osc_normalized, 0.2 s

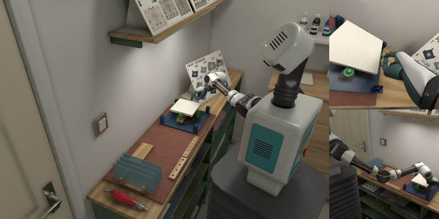R 600 -502 105, 0 0 -100, 100 0 0, 0, tips 32 78 94, 29 110 121, 5 40 64, -10 38 59, -22 38 54. Base. Camera -187 728 970, 56 -63 -54, -75 -66 -1

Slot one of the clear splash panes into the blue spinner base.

[0.001, 0.004, 0.086, 0.002, 0.002, -0.014, 1.00, 0.000, 0.000, 0.000, 0.000, 0.000, 0.000, 0.000, 0.000, 0.000, 0.000, 0.000, 0.000, 0.000, 0.000, 0.000, 0.000, 0.000, 0.000]
